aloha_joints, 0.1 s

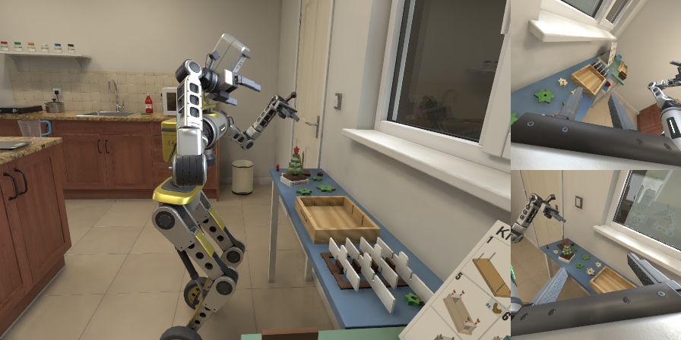R joints 58 72 31 138 -58 87 7, 230 -213 1236, 69 66 -29, 71 -56 42, 110. L joints 30 54 18 107 -63 88 -7, 408 285 1118, 39 -87 -30, -79 -48 38, 48. Torso joints 335. Base. Camera 361 -1225 1276, -8 96 -28, 100 9 3
[0.527, 0.947, 0.318, 1.868, -1.103, 1.536, -0.119, 0.43, 1.016, 1.252, 0.532, 2.409, -1.008, 1.519, 0.126, 1.00, 0.335, 0.000, 0.000, 0.000]

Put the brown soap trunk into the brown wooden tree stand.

[0.451, 0.986, 0.324, 1.908, -1.217, 1.482, -0.051, 0.43, 1.016, 1.251, 0.533, 2.410, -1.008, 1.519, 0.126, 1.00, 0.335, 0.000, 0.000, 0.000]
